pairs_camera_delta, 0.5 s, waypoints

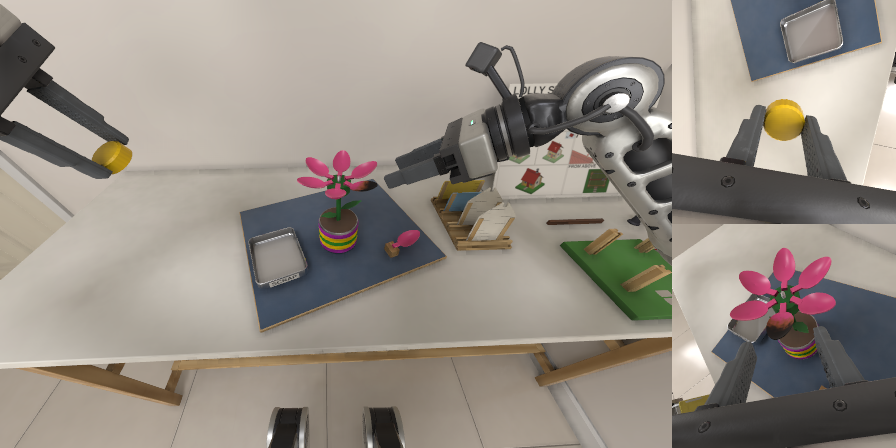R 100 -85 351, -75 19 64, 43 -59 68, 57. L -266 -82 256, 20 36 91, -9 93 -35, 36. Base. Head 0 45. Camera 421, 0 -70 -71

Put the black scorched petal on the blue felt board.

R: position x=-41 y=-12 z=+1 rotation rx=-7.9 ry=+18.8 rz=-6.9 | L: position x=+0 y=-1 z=+0 rotation rx=-0.1 ry=-0.1 rz=+0.0 grip=-10 | base forward=-1 left=+0 turn_left=+0.0
